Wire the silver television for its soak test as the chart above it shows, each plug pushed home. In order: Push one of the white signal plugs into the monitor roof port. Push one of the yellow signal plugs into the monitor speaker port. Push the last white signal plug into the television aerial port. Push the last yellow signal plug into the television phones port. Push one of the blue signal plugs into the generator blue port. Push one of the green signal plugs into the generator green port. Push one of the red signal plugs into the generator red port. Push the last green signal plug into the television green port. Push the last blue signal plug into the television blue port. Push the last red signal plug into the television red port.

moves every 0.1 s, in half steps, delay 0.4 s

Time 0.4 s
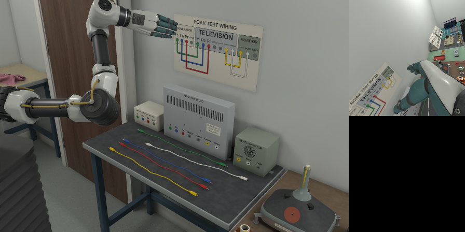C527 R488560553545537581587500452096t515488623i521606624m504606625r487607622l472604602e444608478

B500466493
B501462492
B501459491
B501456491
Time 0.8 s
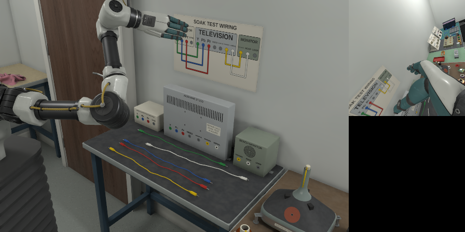C527 R500561548546537581587501450096t515488623i521606624m504606625r487607622l472604602e454609475

B500453491
B501452490
B501451490
B501450490
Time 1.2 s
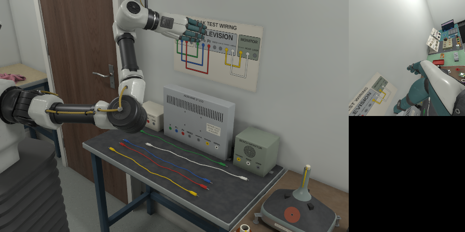C527 R517560538548537580586501448096t515488623i521606624m504606625r487607622l472604602e469609466

B500449490
B501449489
B501450490
B501451490
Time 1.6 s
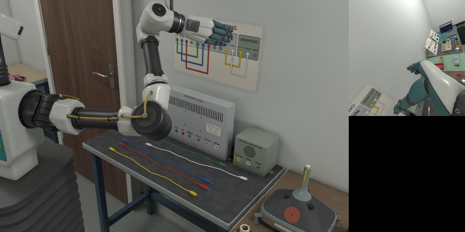C527 R537561527550537578584501446096t515488623i521606624m504606625r487607622l472604602e488609456

B501453491
B501456491
B501458491
B500462492
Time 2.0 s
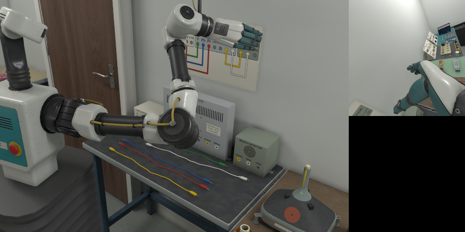C527 R556561515552537577583501444096t515488623i521606624m504606625r487607622l472604602e502609447

B500465493
B501470494
B501474494
B501479496
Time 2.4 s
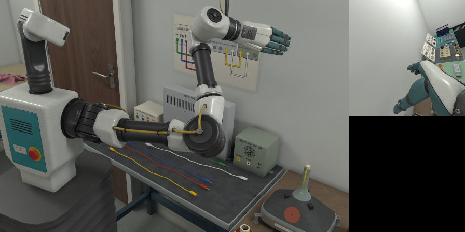C527 R573561504554537575581501441096t515488623i521606624m504606625r487607622l472604602e518608437

B500484497
B500489498
B500494498
hold
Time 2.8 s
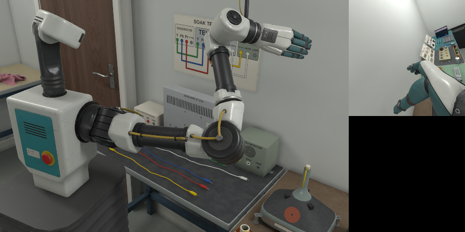C527 R585561496556537574580501440096t515488623i521606624m504606625r487607622l472604602e529608429

hold
hold
hold
hold
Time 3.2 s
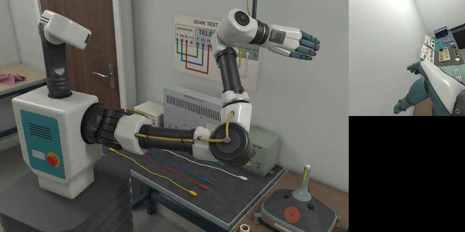C527 R589561493556537574580501439096t515488623i521606624m504606625r487607622l472604602e534608426

hold
hold
hold
hold
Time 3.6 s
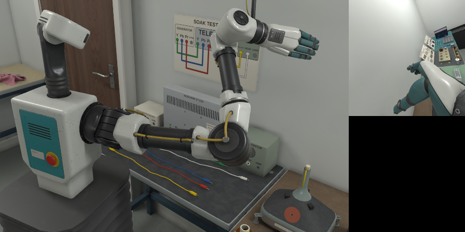C527 R589561493556537574580501439096t515488623i521606624m504606625r487607622l472604602e534609426

R497500503e505512507
R499512506e506526512
R501530506e510548521
R501546506e520580548
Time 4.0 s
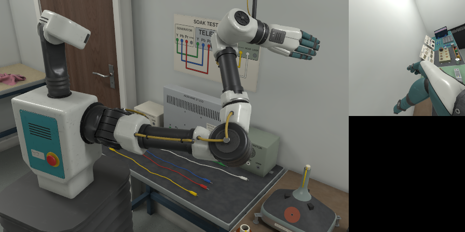C527 R589561493556537574580501439096t515488623i521606624m504606625r487607622l472604602e534609426

R499556506e532612593
R499552506e527598590
R499546506e517574563
R496540499e507552524
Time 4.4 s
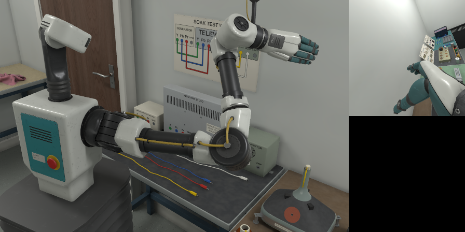C527 R589567494556537574580501440096t515488623i521606624m504606625r487607622l472604602e536618431

R495534497e504542509
R493520494e504534501
R495502495e506522520
Re505510522
